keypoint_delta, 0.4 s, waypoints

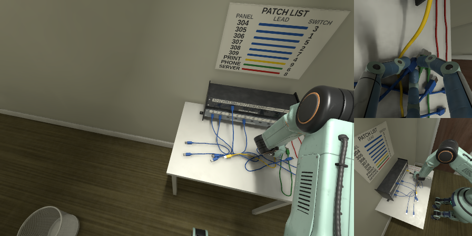R 538 740 378, 67 69 27, 64 -36 -68, 15, tips 0 -14 146, 14 8 147, -14 9 147. Base. Camera 758, 0 78 62, 100 0 0

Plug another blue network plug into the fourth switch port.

R498490498509494491490505511t500512494i484491491m517489490 B500500500
